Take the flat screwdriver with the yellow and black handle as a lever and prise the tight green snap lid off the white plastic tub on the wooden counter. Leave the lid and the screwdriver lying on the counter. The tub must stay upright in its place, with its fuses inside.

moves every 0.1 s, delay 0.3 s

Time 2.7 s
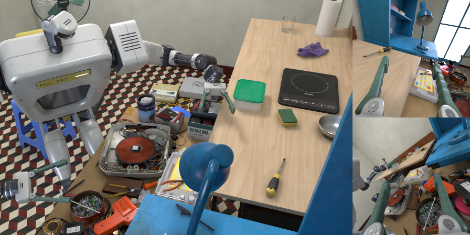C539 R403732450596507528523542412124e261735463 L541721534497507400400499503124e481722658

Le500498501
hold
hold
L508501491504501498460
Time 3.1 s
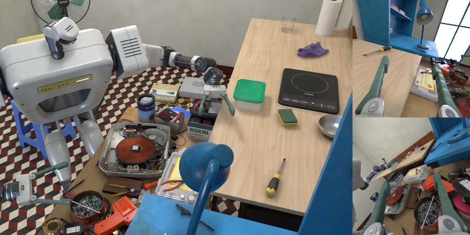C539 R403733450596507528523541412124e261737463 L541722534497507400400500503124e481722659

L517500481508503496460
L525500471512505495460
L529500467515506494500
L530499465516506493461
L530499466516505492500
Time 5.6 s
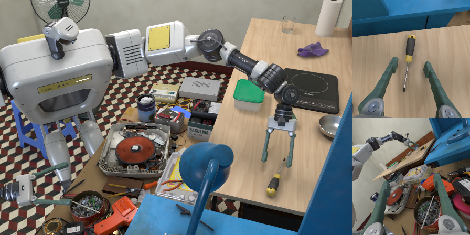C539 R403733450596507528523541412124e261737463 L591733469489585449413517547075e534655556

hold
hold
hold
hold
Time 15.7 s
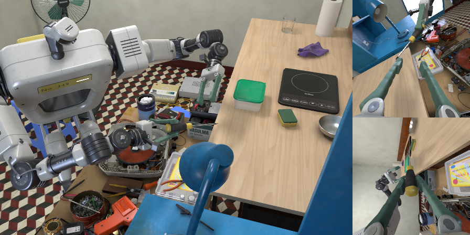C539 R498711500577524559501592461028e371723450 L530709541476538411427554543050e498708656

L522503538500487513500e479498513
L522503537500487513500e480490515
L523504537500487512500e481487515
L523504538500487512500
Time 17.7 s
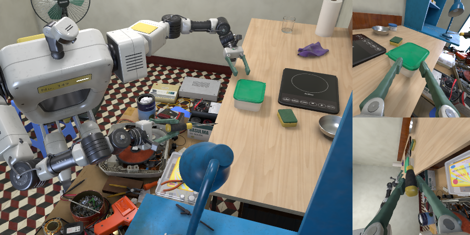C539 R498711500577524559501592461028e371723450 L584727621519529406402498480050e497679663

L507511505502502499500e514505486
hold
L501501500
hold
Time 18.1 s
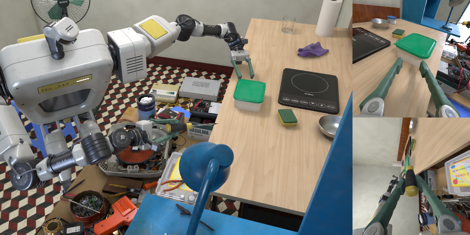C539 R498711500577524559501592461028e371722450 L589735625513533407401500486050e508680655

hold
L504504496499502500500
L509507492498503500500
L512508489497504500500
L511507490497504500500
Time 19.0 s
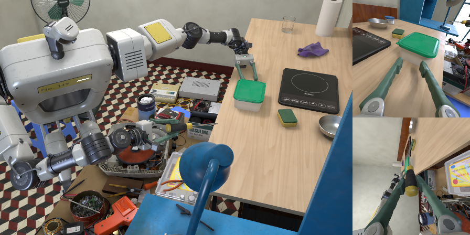C539 R498711500577524559501592461028e371722450 L594738621508529405400499492050e517689644

L504504493
R500500500 L501503493499501499500
L497501494
L494500495
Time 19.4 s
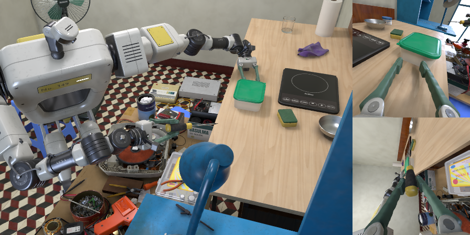C539 R498711500577524559501592461028e371722450 L596740619504527404400499495050e520694640

L493500494
L492501492
L490500489
L489499489
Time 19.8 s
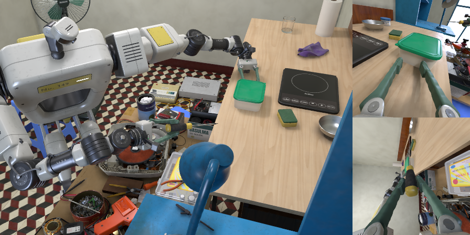C539 R498711500577524559501592461028e371722450 L594740616504527404400500496050e517690644

L488499489
L489500489
L489500489
L490500490
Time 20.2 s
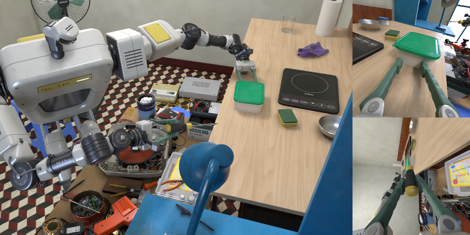C539 R498711500577524559501592461028e371722450 L590740611504527404400500496050e512686651

L492500492
hold
L499500499
hold
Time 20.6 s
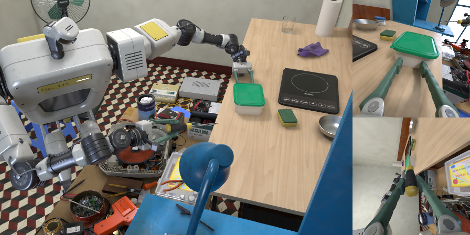C539 R498711500577524559501592461028e371722450 L586740607504527404400500496050e506685656

hold
L500499501497506501500
L500498501495510501540
L502498500496508500540
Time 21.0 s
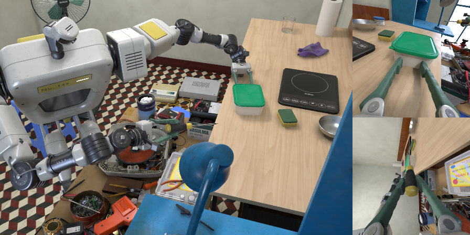C539 R498711500577524559501592461028e371722450 L585740606504527404400500496050e506685656

L500499500499503499540
L499499500500501499540
L499499501500500500540
L500500500500500500540
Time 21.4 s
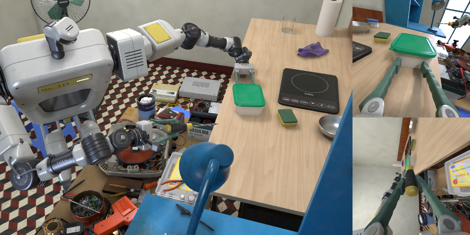C539 R498712500577524559501592461028e371722450 L586740606494522403400500506070e513687649

hold
hold
L500500499
L500500493
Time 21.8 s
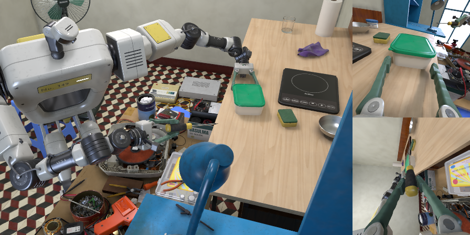C539 R498711500577524559501592461028e371722450 L585740606494522403400500506124e514687649

L499500486
L499500485
L499500488
L499500491
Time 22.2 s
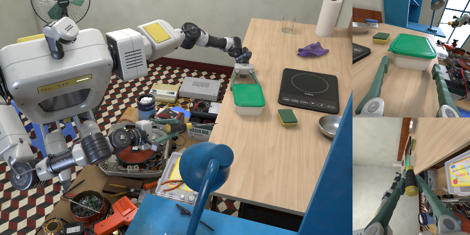C539 R498711500577524559501592461028e371722450 L585740604494522403400500506124e513687650

L499500493
hold
hold
hold
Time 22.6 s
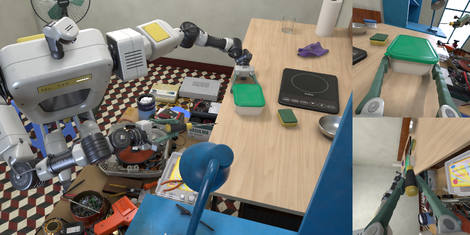C539 R498711500577524559501592461028e371722450 L585740599494522403400500506124e512686651

L500500500500500500489
hold
hold
hold
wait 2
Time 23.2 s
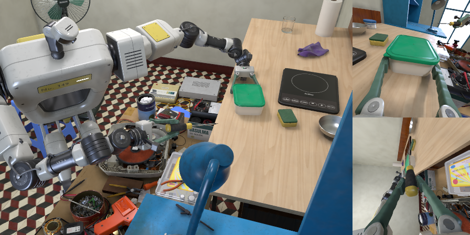C539 R498711500577524559501592461028e371722450 L585740599494522403400500506122e512686651

hold
hold
hold
hold
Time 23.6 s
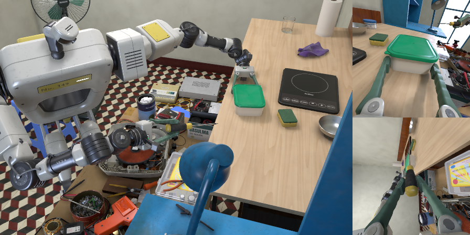C539 R498711500577524559501592461028e371722450 L585740599494522403400500506115e512686651

L500500500500500500509
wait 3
L500500499
L500500497
L500500495
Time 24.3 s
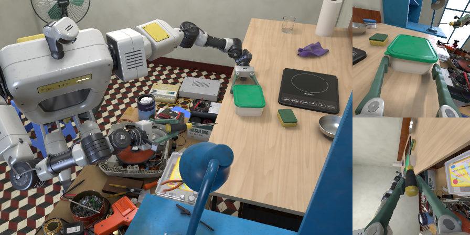C539 R498711500577524559501592461028e371722450 L585740599494522403400500506124e512686651

L500500495
R499502504497499499500 L499500496500500500489
R497505511490498496500
R495507517486497494500 L496500496500498500500
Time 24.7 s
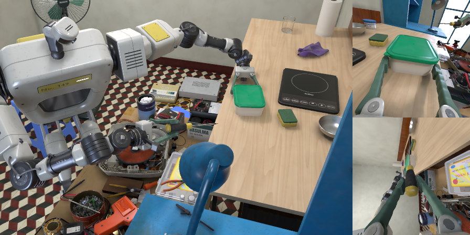C539 R498711500577524559501592461028e371722450 L585740597494522403400500506124e512686651

R494508519484496493500 L490500490500494500500
R494508519484496493500 L485499485500492500500
R494509519484496494500 L482498483499491500500e460521528
R494509518484496494500 L482499483499491500500e458527522
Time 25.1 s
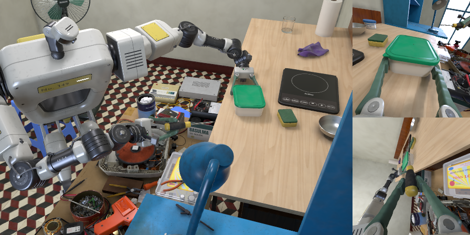C539 R496714506577529557509583445028e370722449 L583740595498522403400500502119e507687655

R495508518484496493500 L483499483500491500500e459529518
R495508518484497493500 L483499482500491500500e460528514
R494509519484497494500 L482499482500491500500e462527511
R494509519484496494500 L482499482500491500500e463528507
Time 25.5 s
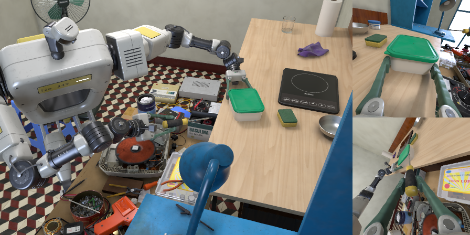C539 R494718514577535554520567428028e371721449 L576740587511522403401500489116e489697665

R494508518484496493500 L483499482500491500500e465527504
R495508518484496493500 L483500482499491500500e468522503
R495508519484496493500 L483500482499492500500e470522500
R495508519484496494500 L483500482500492500500e472521498
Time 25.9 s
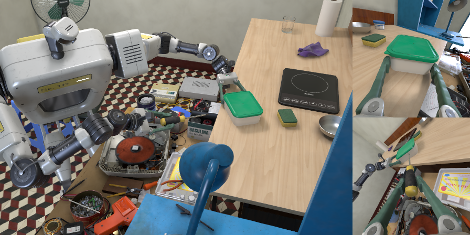C539 R491722522578540549530545416028e372720449 L569739580524523406403500475116e473709669

R495509519484497494500 L484500482500492500500
R497510519485497494500 L485499483499492500500
R500512521485496493500 L485499484499492500500
R506511520487497494500 L487499486500494500500
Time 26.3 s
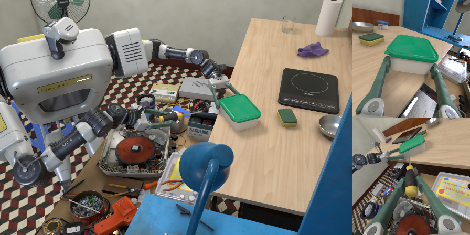C539 R489725530579543543537521410028e374718450 L562740572537522410407500462115e461718668

R512511516492498497500 L490500489500496500500
R516510511497499499500 L495500494500498500500
R516509508
R511505506
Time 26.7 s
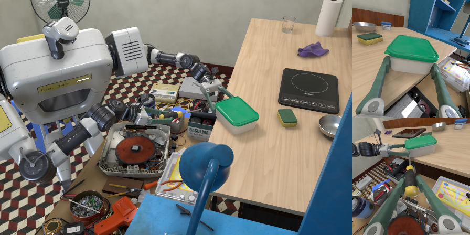C539 R492730538581545538542502409028e379718454 L556739566545522414412500453115e452723667

hold
hold
L499500499
R500500500
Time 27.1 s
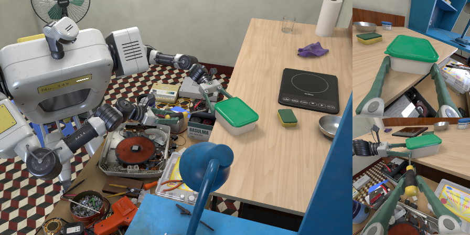C539 R496733540581545538542501409028e382718458 L556739565546522414412500453115e452724666

L500500500500499500509
hold
hold
hold
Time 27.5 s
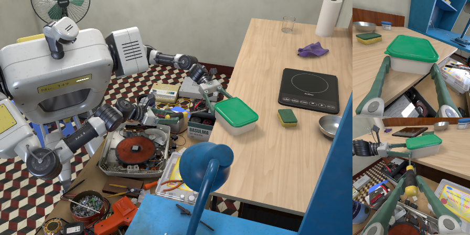C539 R496733540581545538542501409028e382719458 L556739565546522414412500453115e452724666

hold
hold
L500500499
L501500498
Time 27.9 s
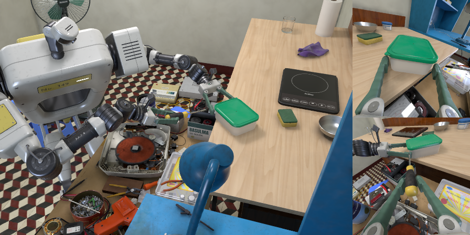C539 R496733540581545538542501409028e382719458 L556739565547522414412500452124e452724666

L501500498500500500489
hold
hold
hold
hold
